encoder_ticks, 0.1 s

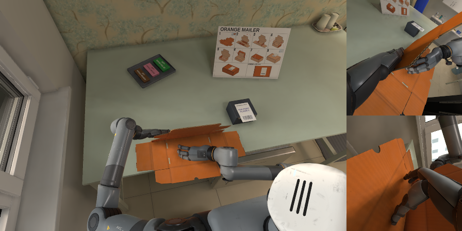R joints 20 38 -66 127 3 -50 -9, 435 51 1017, 60 2 -80, 8 99 8, 96, tips 17 -17 119, 29 106 123, 6 107 124, -18 106 121. L joints 21 51 -15 100 107 -92 10, 453 187 1084, -73 -41 -54, -63 71 31, 28, tips 56 -103 74, 33 -143 97, 6 -153 102, -22 -145 97. Torso joints 810. Base. Camera 78 243 1938, 53 -14 -84, -23 -97 2
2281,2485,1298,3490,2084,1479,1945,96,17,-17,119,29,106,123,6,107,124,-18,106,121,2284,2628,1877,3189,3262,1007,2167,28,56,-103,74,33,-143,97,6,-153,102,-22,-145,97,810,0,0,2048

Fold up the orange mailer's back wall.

2248,2476,1283,3473,1983,1497,1944,89,17,-13,121,28,94,126,6,107,124,-18,107,121,2315,2616,1866,3145,3283,980,2201,27,56,-104,73,33,-142,97,6,-153,102,-22,-144,97,810,0,0,2048
